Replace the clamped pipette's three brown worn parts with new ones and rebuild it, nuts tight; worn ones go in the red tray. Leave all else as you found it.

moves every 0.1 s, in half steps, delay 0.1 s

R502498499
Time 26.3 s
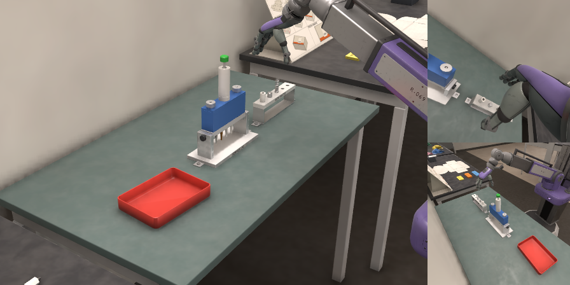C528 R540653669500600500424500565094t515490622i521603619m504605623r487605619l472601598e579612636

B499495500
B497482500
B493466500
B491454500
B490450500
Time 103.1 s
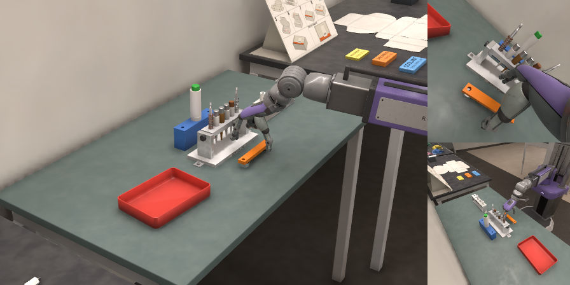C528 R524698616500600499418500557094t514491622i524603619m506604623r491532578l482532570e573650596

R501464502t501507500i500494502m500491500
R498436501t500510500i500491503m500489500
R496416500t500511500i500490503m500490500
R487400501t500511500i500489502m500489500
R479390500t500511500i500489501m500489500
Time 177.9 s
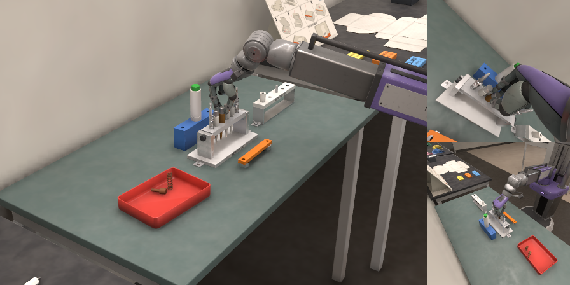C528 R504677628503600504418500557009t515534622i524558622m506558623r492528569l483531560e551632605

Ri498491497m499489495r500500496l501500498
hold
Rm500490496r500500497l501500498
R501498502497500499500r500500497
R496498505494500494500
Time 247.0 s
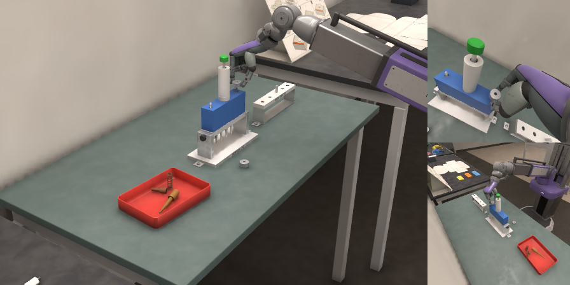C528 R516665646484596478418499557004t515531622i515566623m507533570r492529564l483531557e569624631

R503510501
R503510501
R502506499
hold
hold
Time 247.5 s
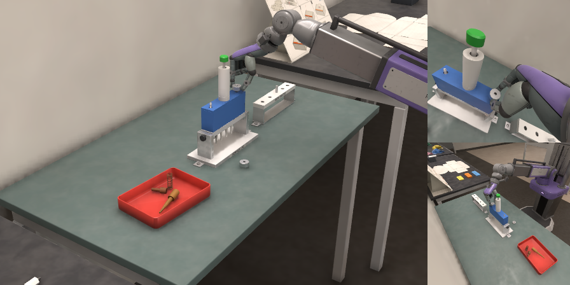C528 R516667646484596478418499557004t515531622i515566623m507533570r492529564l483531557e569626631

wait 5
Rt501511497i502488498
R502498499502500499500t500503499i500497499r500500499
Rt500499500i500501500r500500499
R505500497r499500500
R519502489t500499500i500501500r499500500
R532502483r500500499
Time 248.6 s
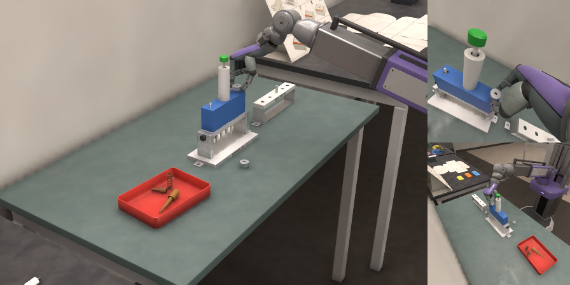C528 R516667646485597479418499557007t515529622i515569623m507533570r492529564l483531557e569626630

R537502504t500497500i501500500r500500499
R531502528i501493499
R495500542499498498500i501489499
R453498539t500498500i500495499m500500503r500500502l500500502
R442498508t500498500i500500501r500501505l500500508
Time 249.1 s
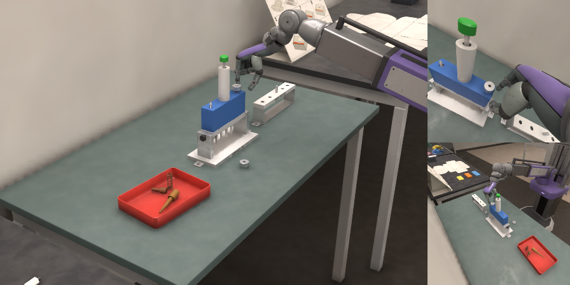C528 R517668651485597479417500556009t515526622i515568622m507533570r492528565l483531557e569627635

R459498473t500498500m499502510r500501506l500500506
R472496452i500502500m500501507l500501508
R475498442t508500501m500501504r499501503l500501506
R508500442t515506501m500501503r499501503l500500504
R547500458t512511500m500501503r500501503l500500503
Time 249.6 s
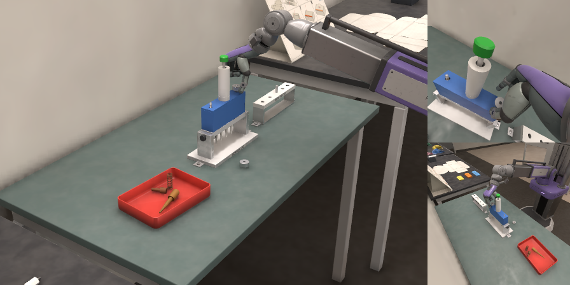C528 R510668642486597479417500556016t514521622i515571623m507534579r492530573l482531566e564626627

R561498494t502503500r500501503l500501502
R548498527t498501500m500501503r500501503l500501502
R537498550t496499500m499502505l500501502
R535498563
R501498557i497486499
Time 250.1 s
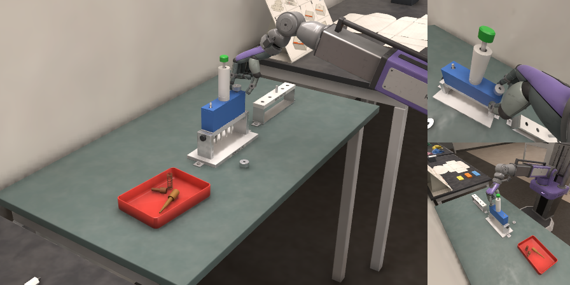C528 R521668647485597479417500556017t515524622i515576623m506536585r492531577l482532569e574627632

R457496537i499492499m500500501l501500501
R443498506i500499500
R455498475
R468498454i500502500l500500501
R476498444t507502500m500500501
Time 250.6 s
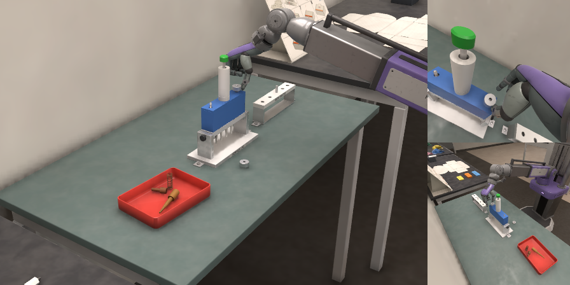C528 R512668649486597479417500556018t506520622i515570623m506536586r492531578l482532570e565626634

R509500444t514508500
R547500458t510511499
R560498492t502503499
R548498527t498500500
R537498550
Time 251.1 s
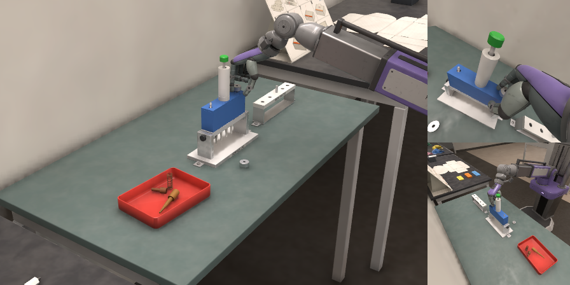C528 R517668640485597479417499556015t517525622i517574623m506536587r492531578l482532570e570627625

R535498563i498493500
R499496554i498485500
R455496538500502500500
R441498507i500499500
R455498475i500501500
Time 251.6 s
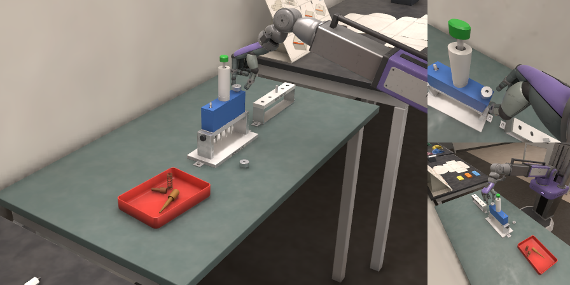C528 R514668651486597478417500556014t515524622i515569623m506536587r492531578l482532570e567626636

R470498453
R475498442t507502500i500501500
R508500447t513508500
R547500458t510511499
R561498494t502503500
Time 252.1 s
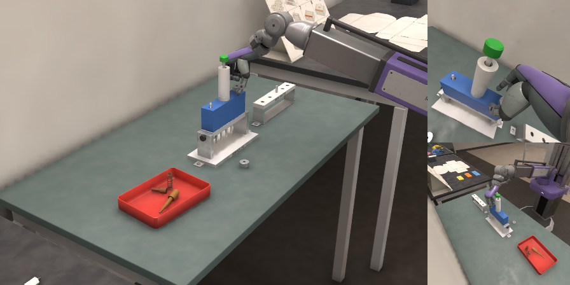C528 R514668640485597479417500556015t517524622i515570623m506536587r492531578l482532570e567627625

R548498527t499500500
R537498550t497499500
R534498561t498499500i498492499
R499498554i499484499
R455498538i500493499
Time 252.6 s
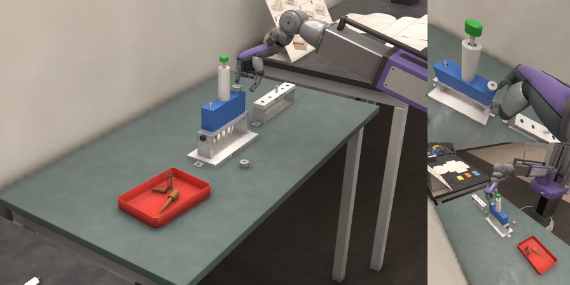C528 R521668650485597479417500556014t515524622i516571623m506536587r492531578l482532570e573627634

R441498507i499500500
R459498478
R482496473
R490498483t507502500
Rt511505500
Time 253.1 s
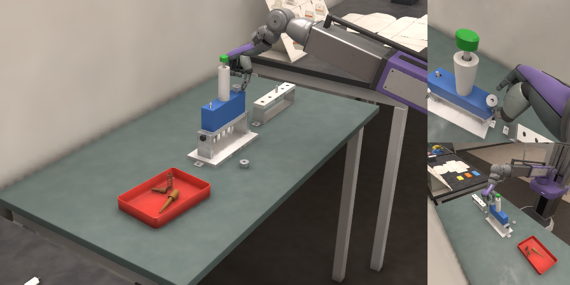C528 R512668649486597479417500556020t506519622i515571623m506536587r492531578l482532570e565626634

Rt513508500
R498500497t514511500
R493500488t514514499
R482500469t512517498
R491500457t509519497
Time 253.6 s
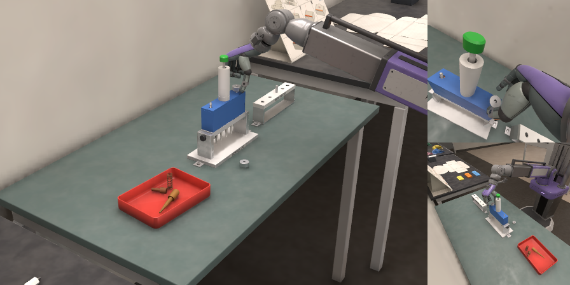C528 R510668645485597479417500556018t520520623i515571623m506536587r492531578l482532570e563626631

R529498455t502513497
R559498475t495498500
R560498507t493493501
R543498537
R538498557t497496501
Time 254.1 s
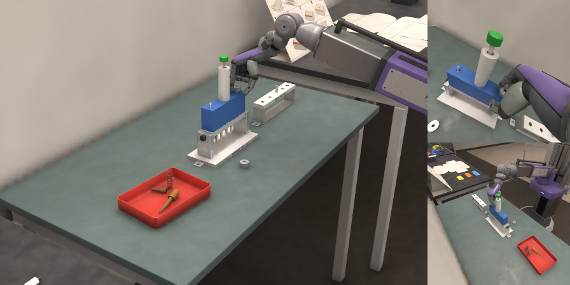C528 R518668641485597479417499556018t517526621i518582623m506536587r492531578l482532570e572627627

R522496561i497488500
R477496548i500485499
R446498527i500496500
R447498492i500501500
R464498463
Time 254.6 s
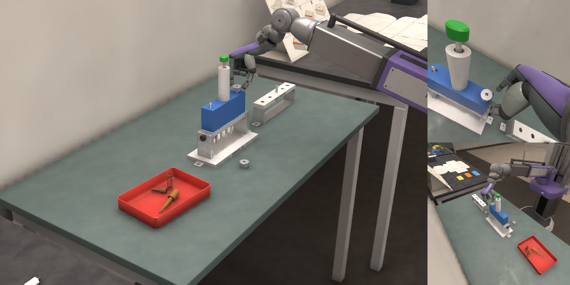C528 R514668651486597479417500556015t512523622i515569623m506536587r492531578l482532570e566626635

R470498448
R486500445t510504500
R523500449t512511500
R557498471t504506499
R559498505t500501500
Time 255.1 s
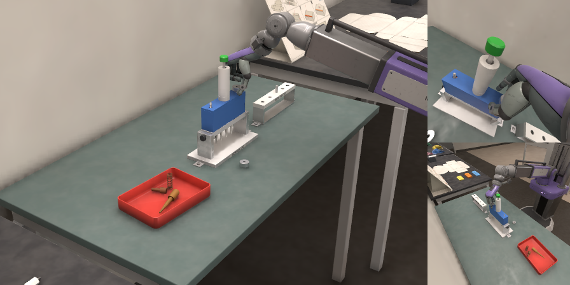C528 R515668640485597479417500556014t517525622i515571623m506536587r492531578l482532570e569627625

R543498537
R539498558t498499500
R523498563i498489499
R478496550i499485499
R446498527i500496499
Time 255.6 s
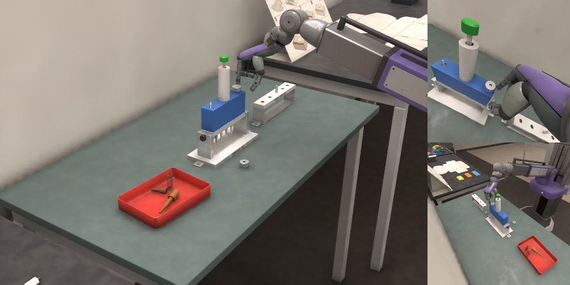C528 R520668651485597479417500556014t515524622i516570623m506536587r492531578l482532570e572627635

R447498492i499501500
R462498462
R470498448
R485500444t510504500
R525500448t513511500
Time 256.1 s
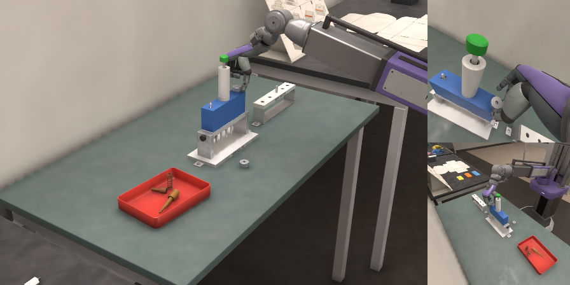C528 R510668643486597479417500556020t512519622i515571623m506536587r492531578l482532570e563626629

R557498471
R558498508t500501500
R543498537
R538498557
R523496559i498487500
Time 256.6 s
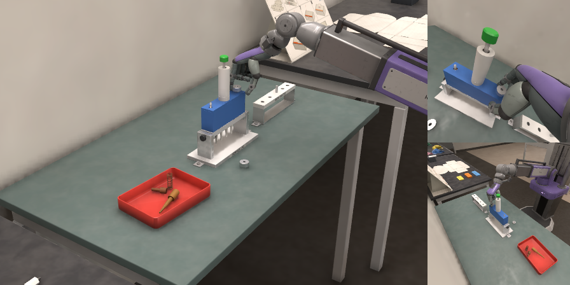C528 R520668645485597479417500556020t516524622i515581623m506536587r492531578l482532570e573627630

R477496548i500486500
R445498528i500497500
R447498492i500501500
R464498463
R470498448
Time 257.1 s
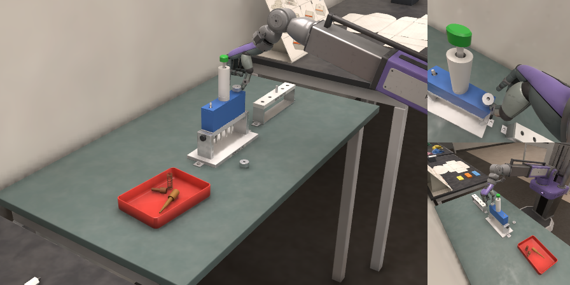C528 R512668649486597479417500556018t506520621i515570623m506536587r492531578l482532570e565626634

R485500444t510504501
R525500448t513511500
R557498471t505507499
R558498508t500502500
R543498537t498500500
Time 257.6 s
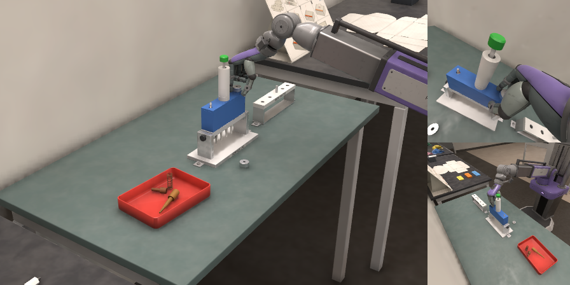C528 R517668640485597479417499556015t517525622i517573623m506536587r492531578l482532570e571627625

R538498557t498499500
R523498563i496492499
R481496551i498486499
R446498527i500496499
R447500492i500501500
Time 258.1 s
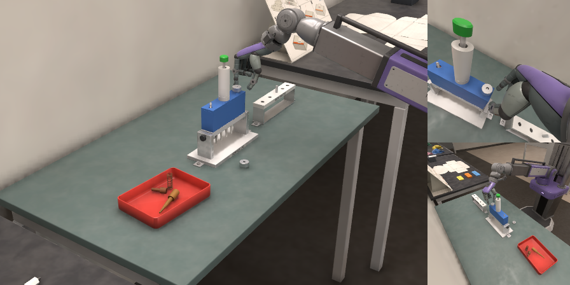C528 R516668652485597478417500556014t515524622i515569622m506536587r492531578l482532570e568626636

R468498473
R486496476
Rt509503500
Rt512507500
Rt514509500
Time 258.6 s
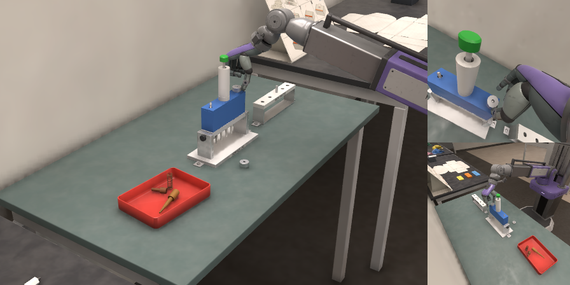C528 R512668648486597479417500556023t507516622i515571623m506536587r492531578l482532570e565626633

Rt514512499
R487500482t513515499
R479500464t510518498
R506500455t506519497
R547498458t498505499
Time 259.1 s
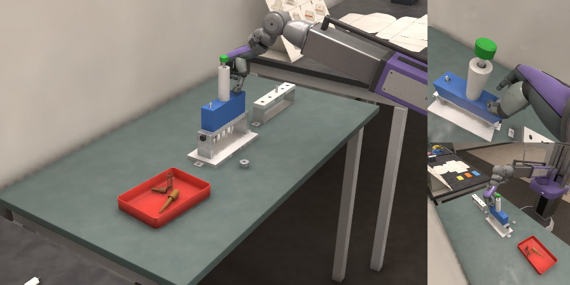C528 R510668642486597479417500556009t522530621i515571623m506536587r492531578l482532570e563627628

R564496486t494495500
R552498521t493493501
R539498547t496494501
R536498562t498497501i499495500
R506496557i498485500
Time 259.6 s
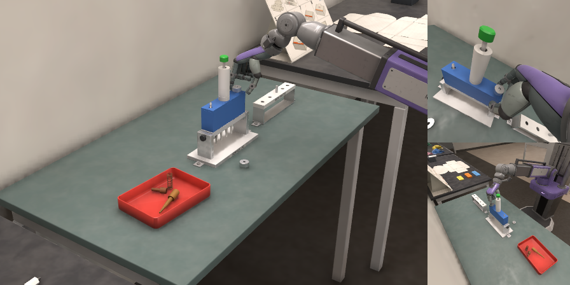C528 R521668647485597479417500556018t516525622i516578623m506536587r492531578l482532570e574627631

R460496542i499490499
R443498513i499498500
R453500479i499501500
R466498455
R472498445i500501500
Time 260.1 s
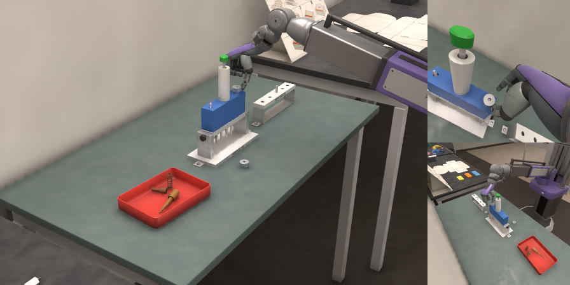C528 R512668648486597479417500556021t505517622i515570623m506536587r492531578l482532570e564626633

R500500444t512508500
R543500454t509512499
R562498487t502504499
R553498522t499500500
R537498548
